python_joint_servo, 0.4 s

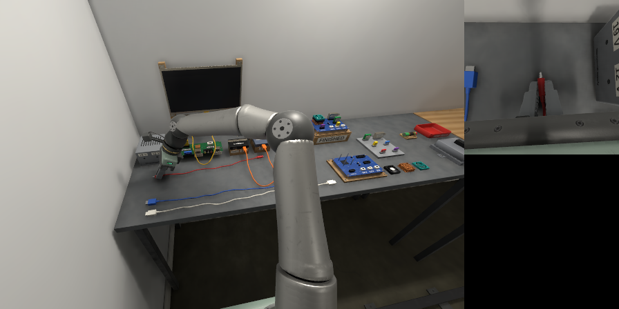R joints 15 48 59 88 -14 50 -60, 558 322 21, -6 51 -86, 99 11 0, 9. Torso joints 319. Base. Head -10 40. Camera 17 135 540, 75 -13 -64, -17 -99 0
arm.servo_j([0.269, 0.831, 1.038, 1.528, -0.249, 0.877, -1.047])
arm.gripper.move(0.009)
torso.move(0.319)
base.move(0.000, 0.000, 0.000)
head.move(-0.173, 0.699)

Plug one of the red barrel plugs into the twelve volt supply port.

arm.servo_j([0.299, 0.714, 1.106, 1.493, -0.180, 0.995, -1.013])
arm.gripper.move(0.000)
